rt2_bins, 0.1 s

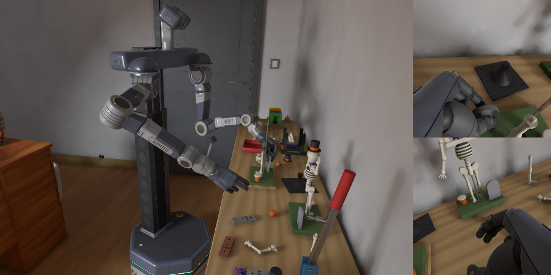R 561 -196 91, 21 74 -64, 96 -27 0, 43, tips 15 18 124, 24 76 125, 6 76 125, -10 41 66, -22 39 59. L 558 116 77, 28 -62 -73, -88 -48 7, 0, tips 16 -36 124, 16 -56 125, 7 -45 63, -10 -42 56, -22 -41 51. Base. Camera 1001 -1088 648, -52 78 -35, 83 56 1

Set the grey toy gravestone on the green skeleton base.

0 128 128 128 128 128 128 141 128 128 128 128 128 128 128 128 128 128 128 128 128 128 128 127 127 127 131 124 128 255 128 128 128 128 128 128 128 128 128 128 128 128 128 128 128 128 128 128
